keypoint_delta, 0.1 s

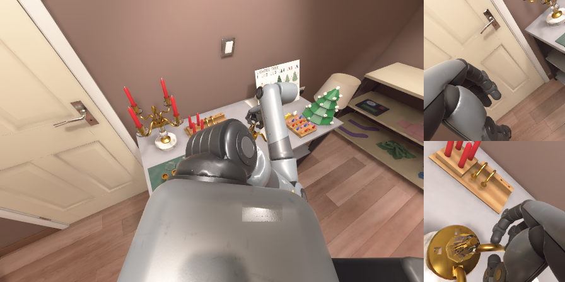R 214 489 504, 11 98 -17, -48 21 86, 5, tips 17 31 108, 25 62 109, 6 44 75, -13 40 66. L -467 278 -130, -2 100 1, 39 1 -92, 39, tips 17 -19 124, 26 -75 125, 6 -75 125, -13 -40 67. Base. Head -84 50. Camera 688, 0 77 64, 100 0 0

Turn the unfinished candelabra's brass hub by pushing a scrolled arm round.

R509500497489501498499499493t500500500i500500500m500500500r500500500 L500500500502500496498500504t500500500i500500500m500500500r500500500 B500500500
